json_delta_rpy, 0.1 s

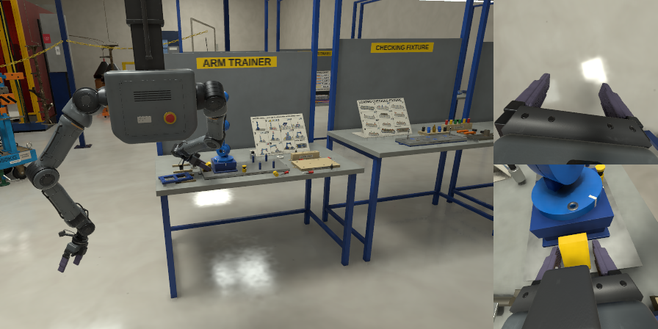R 564 -273 802, 0 -81 -59, -100 -1 2, 62. L 133 465 519, -8 46 -88, 87 -40 -28, 94. Base. Camera -1409 -20 1456, 92 -24 -31, -25 -97 -2

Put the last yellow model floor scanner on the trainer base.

{"right": {"position": {"x": -0.1, "y": 11.2, "z": 8.3}, "rotation": {"roll": 0.0, "pitch": -0.5, "yaw": 0.5}, "grip": 0.69}}
